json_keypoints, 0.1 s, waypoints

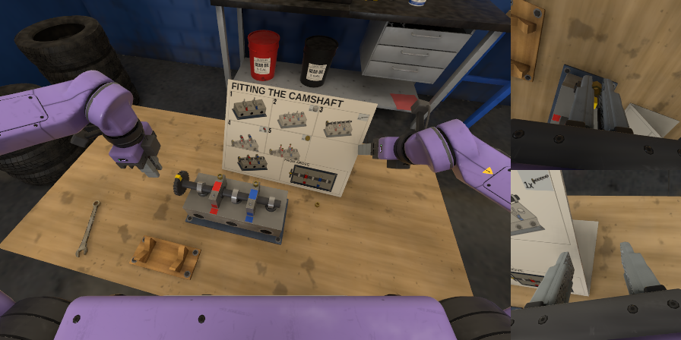R 481 -330 177, 62 0 -79, 0 -100 0, 59. L 409 259 185, 1 0 -100, 100 -4 1, 12. Base. Head 0 56. Camera 121 0 611, 56 0 -83, 0 -100 0
{"right": {"points": [407.0, -330.1, 271.2, 481.3, -290.3, 177.0, 481.2, -369.5, 176.9]}, "left": {"points": [408.0, 258.3, 304.5, 425.0, 258.1, 184.7, 393.1, 259.4, 184.4]}, "base": [0.0, 0.0, 0.000], "head": [0.000, 0.978]}

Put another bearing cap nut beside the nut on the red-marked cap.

{"right": {"points": [407.3, -330.1, 271.2, 481.6, -290.3, 177.1, 481.6, -369.5, 176.9]}, "left": {"points": [378.8, 159.4, 324.5, 389.2, 158.6, 204.5, 368.9, 158.9, 204.5]}, "base": [0.1, 0.0, 0.000], "head": [0.014, 0.974]}
